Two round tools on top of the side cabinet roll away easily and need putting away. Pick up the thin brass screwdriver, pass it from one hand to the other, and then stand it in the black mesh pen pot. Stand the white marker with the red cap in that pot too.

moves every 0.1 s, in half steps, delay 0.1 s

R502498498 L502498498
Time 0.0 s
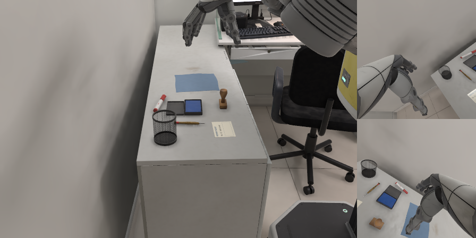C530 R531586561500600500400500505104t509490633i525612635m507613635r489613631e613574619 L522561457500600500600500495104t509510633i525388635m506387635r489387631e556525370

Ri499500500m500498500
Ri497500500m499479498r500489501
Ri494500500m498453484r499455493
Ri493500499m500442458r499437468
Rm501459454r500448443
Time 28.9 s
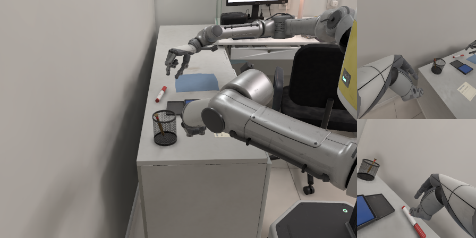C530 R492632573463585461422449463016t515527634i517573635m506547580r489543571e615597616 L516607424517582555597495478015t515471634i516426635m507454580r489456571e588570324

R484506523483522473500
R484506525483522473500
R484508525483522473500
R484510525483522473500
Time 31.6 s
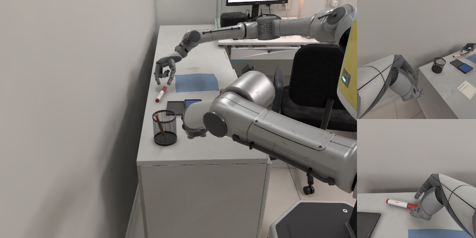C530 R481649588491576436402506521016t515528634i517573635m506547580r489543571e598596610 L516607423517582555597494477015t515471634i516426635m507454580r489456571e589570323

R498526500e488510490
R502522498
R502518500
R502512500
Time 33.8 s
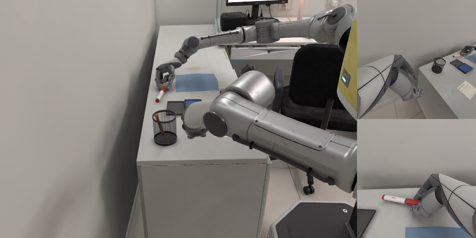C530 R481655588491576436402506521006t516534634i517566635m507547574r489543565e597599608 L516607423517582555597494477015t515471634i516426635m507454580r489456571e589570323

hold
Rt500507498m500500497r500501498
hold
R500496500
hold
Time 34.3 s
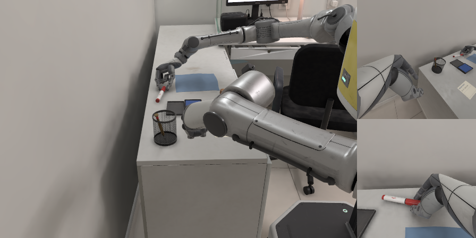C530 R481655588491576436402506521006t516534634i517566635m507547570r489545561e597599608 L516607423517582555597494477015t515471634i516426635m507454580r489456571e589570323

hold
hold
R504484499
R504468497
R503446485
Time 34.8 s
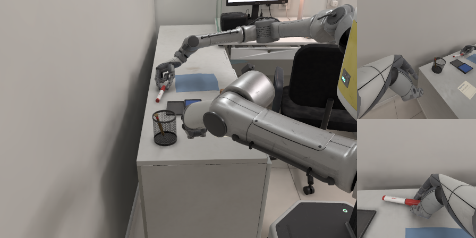C530 R481654588491576436402506521006t516534634i517566635m507547570r489545561e597599608 L516607423517582555597494477015t515471634i516426635m507454580r489456571e589570323

R503430469502498500500
R502418445510494500500t500508498m500501499r500501499
R503416426521492502500t500510498i501491498
R504422418531490503500t500512497i501489497m500501499
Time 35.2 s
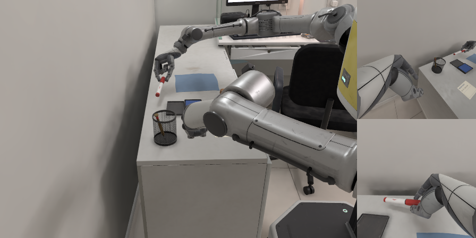C530 R481640580493580440402505519007t516534634i517566635m507548569r489546561e598592611 L516607423517582555597494477015t515471634i516426635m507454580r489456571e589570323

R504430416535486502500t501513496i502487496
R504438420535486502500t500514495i502485495m500500499
R505448424535486502500t501516495i503484495
R504452428535486502500t501515495
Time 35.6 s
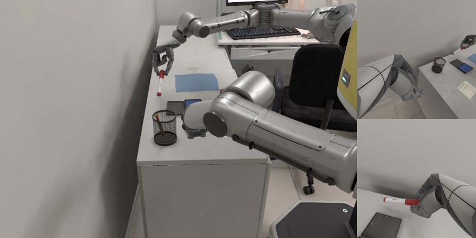C530 R481627565495592461401500511006t516535634i517566635m507549568r489546560e595583611 L516608423517582555597494477015t515471634i516426635m507454580r489456571e589570323

R504454428537484502500t501515495
R504458430537486502500t501515495i502484494e450478470
R504462430535486502500t501515495e447476467
R504464430535486502500t501515495
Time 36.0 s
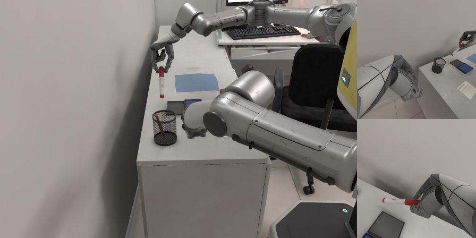C530 R482618551496599485400497500006t516535634i518566635m507548568r489546560e587579606 L516607423517582555597494477015t515471634i516426635m507454580r489456571e589570323

R504468430536486500500t501516495
R504470428537486502500t501516495i502485495
R505472426537486502500t501516495
R507474426537486502500t501516495
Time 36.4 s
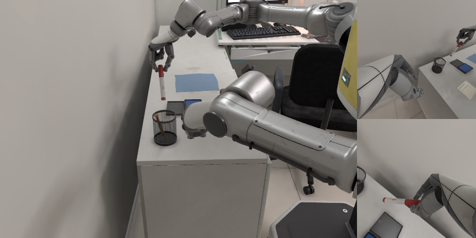C530 R482612538496599511401497490006t516535634i517566635m507548568r489546560e576575598 L516608423517582555597494477015t515471634i516426635m507454580r489456571e589570323

R507476424537486502500t501516495
R505478422537486502500t501516495
R506480420537486502500t501516495
R505480414535486502500t501516495e443472417 Le496506503
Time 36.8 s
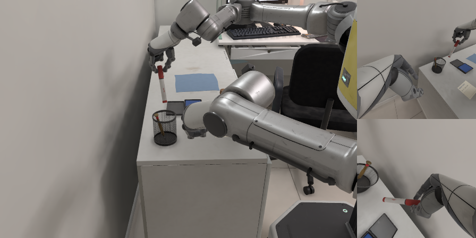C530 R483608523492593536402500479006t516535634i517566635m507548568r489546560e564571586 L516608423517582555597494477015t515471634i516426635m507454580r489456571e589570323

R506478410535486502500t500511497i501490497
R508476407533488502500t500509497i501491497
R509476411529490501500t500507498i501493498
R506482430520492500500t500507498i501494498
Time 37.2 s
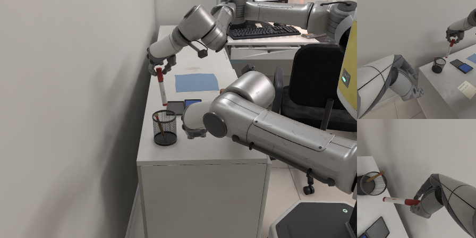C530 R483604507487583554404504472006t516535634i517566635m507548568r489546560e552565568 L516608423517582555597494477015t515471634i516426635m507454580r489456571e589570323

R504488453514494500500t500507498m500500501
R504494479t500507498
R503496495t500507498
Rt500507498
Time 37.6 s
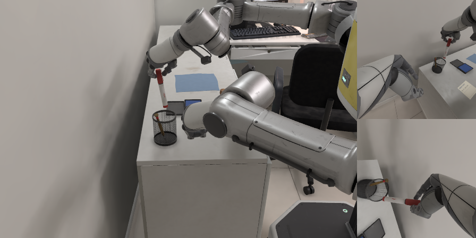C530 R484601497485577563405508468007t516535634i517567635m507548568r489546560e548563556 L516608423517582555597494477015t515471634i516426635m507454580r489456571e589570323

Rt500506498
Rt500506498
Rt500507498
Rt500507498
R503498504t500507499
Rt500507499
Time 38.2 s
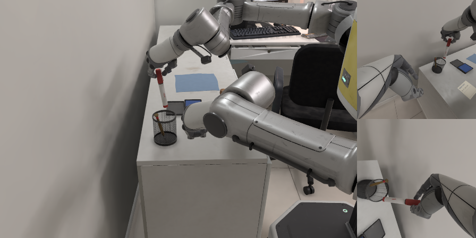C530 R484601497485577562405507468007t516534633i517566635m507548568r489546560e548563556 L516608423517582555597494477015t515471634i516426635m507454580r489456571e589570323

Rt500507498
Rt500507498
Rt500507498
R502508502498500502500t500507498
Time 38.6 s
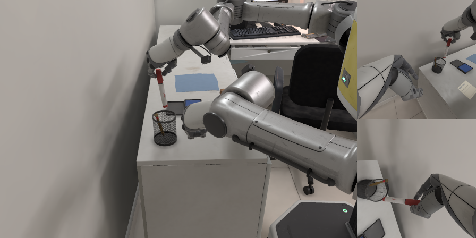C530 R484601497485577562405507468007t516535634i517567635m507548568r489546560e548563556 L516608423517582555597494477015t515471634i516426635m507454580r489456571e589570323

R504522499493502505500t500507498
R506542497491502508500t500507498e501530506
R507560495489502508500t500506498e501538508
R507572493491502506500t500506498
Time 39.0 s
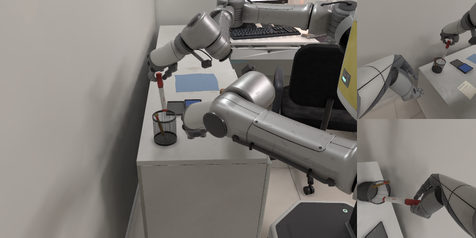C530 R484605496483579560405503469007t516535634i517567635m507548568r489546560e548566557 L516608423517582555597494477015t515471634i516426635m507454580r489456571e589570323

R507578493t500507498
R507568493t500507498
R507556495t500507498
R506540497t500507498
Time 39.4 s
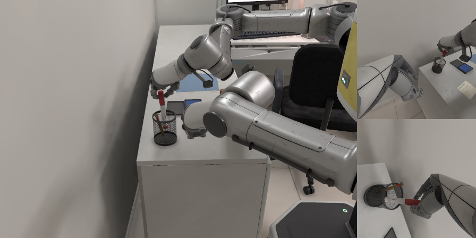C530 R485621494482580557405500470007t516534634i517567635m507548568r489546560e548575557 L516608423517582555597494477015t515471634i516426635m507454580r489456571e589571323

R506530497t500507499
R504520499t500506499
Rt500507498
Rt500507498
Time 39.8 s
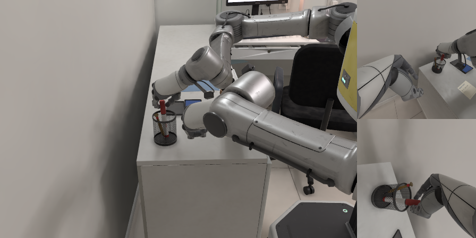C530 R486628493482580557405500470007t516534634i517567635m507548568r489546560e548580556 L516608423517582555597494477015t515471634i516426635m507454580r489456571e589571323

Rt500507498
Rt500507498
Rt500503499i500496499
Rt500499500i500499500
Ri500501500
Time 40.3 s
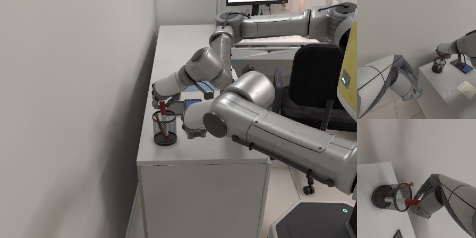C530 R485628493482580557405500470007t516534634i517567635m507548568r489546560e548580556 L516608423517582555597494477015t515471634i516426635m507454580r489456571e589571323

Ri500501500
Rt500499500i500501500
Ri500501500
Rt499496500i500504500
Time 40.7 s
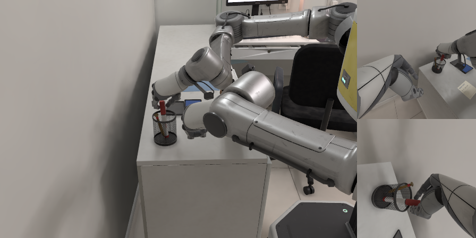C530 R485628493482580557405500470010t516533634i517568635m507548568r489546560e548580556 L516608423517582555597494477015t515471634i516426635m507454580r489456571e589571323

Rm500500501r500500501
Ri500504500m500500502r500498505
Rt500498500m500500506r500497507
R503488495m500500506r500498507
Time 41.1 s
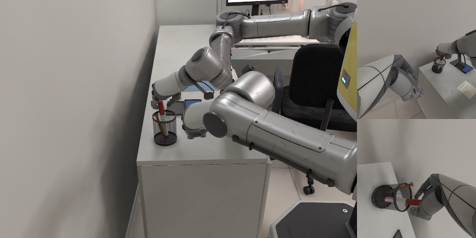C530 R485628493482580557405500470015t515529634i517573635m507548570r489545564e548580557 L516608423517582555597494477015t515471634i516426635m507454580r489456571e589571323

R506468487i499500500m499500507r500499505e493480485
R510444476i499500500m499500503r500500504e490464477
R514420467m500500502
R517406460m500500502
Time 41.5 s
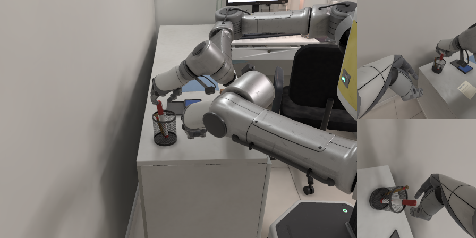C530 R486622491482580557405500470017t515528634i516574635m507548577r489543570e547576555 L516607423517582555597494477015t515471634i516426635m507454580r489456571e589570323

R515402459
R514414465m500500502
R512434476
R508458486m500499501
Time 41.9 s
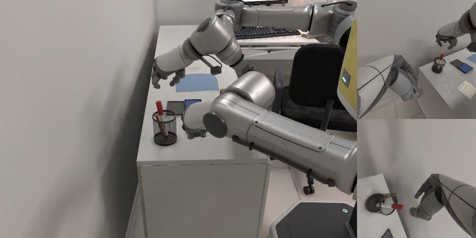C530 R489602482482581556405500470016t515528634i516574635m507548579r489543571e545567548 L516608423517582555597494477015t515471634i516426635m507454580r489456571e589570323

hold
R502494502
hold
hold
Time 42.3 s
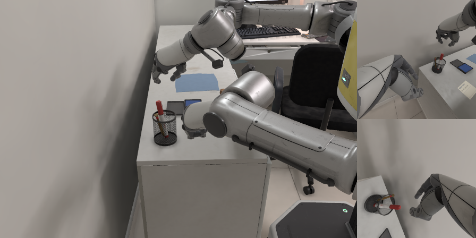C530 R490599480482580557405500470016t515528634i516574635m507547580r489543571e545564546 L516608423517582555597494477015t515471634i516426635m507454580r489456571e588570323

hold
hold
hold
hold
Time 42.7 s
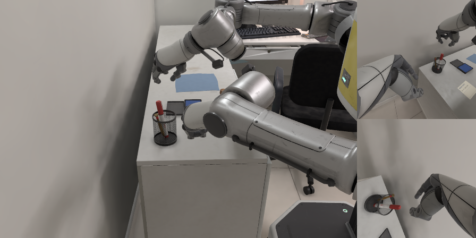C530 R490599480482580557405500470016t515528634i516574635m507547580r489543571e545564546 L516608423517582555597494477015t515471634i516426635m507454580r489456571e589570323

hold
hold
hold
hold
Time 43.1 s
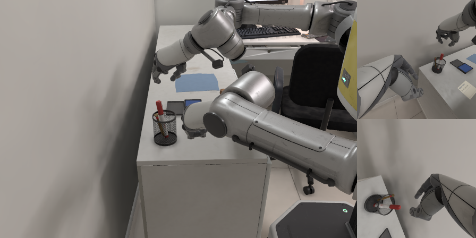C530 R490599480482580557405500470016t515528634i516574635m507547580r489543571e545564546 L516608423517582555597494477015t515471634i516426635m507454580r489456571e589570323

done
